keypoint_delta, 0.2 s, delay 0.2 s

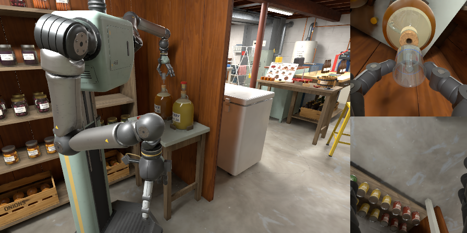R -64 441 475, 0 100 0, 18 0 98, 126, tips 0 -75 145, 23 74 147, 0 74 147, -23 74 147. L -89 220 1571, 0 100 -2, -91 0 43, 31, tips 0 26 145, 23 -80 144, 0 -23 146, -23 -80 144. Base. Camera 586, 0 35 94, 100 -1 0

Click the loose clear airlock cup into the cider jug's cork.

R500500500500500499500500499 L500514499513499490484499504t500466483i500501500m500548470r500501500 B500500500
